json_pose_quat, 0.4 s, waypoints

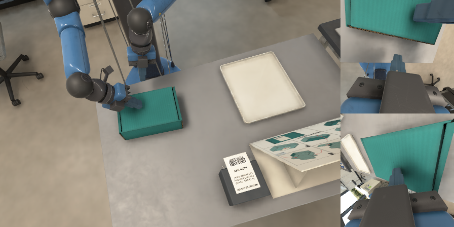R 461 -37 102, 0 59 -81, 0 -81 -59, 0. L 350 -4 109, 21 -20 -96, 0 -98 21, 0. Base. Camera 862 73 805, -43 0 -90, 19 98 -10
{"right": {"position": [0.461, -0.037, 0.102], "rotation": [0.308, -0.951, -0.002, 0.000], "gripper": 0.000}, "left": {"position": [0.350, -0.004, 0.109], "rotation": [0.103, 0.989, 0.013, 0.106], "gripper": 0.000}, "base": [0.000, 0.000, 0.000]}

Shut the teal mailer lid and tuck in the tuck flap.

{"right": {"position": [0.461, -0.037, 0.090]}, "left": {"position": [0.351, -0.004, 0.108], "rotation": [0.103, 0.989, 0.013, 0.104]}}
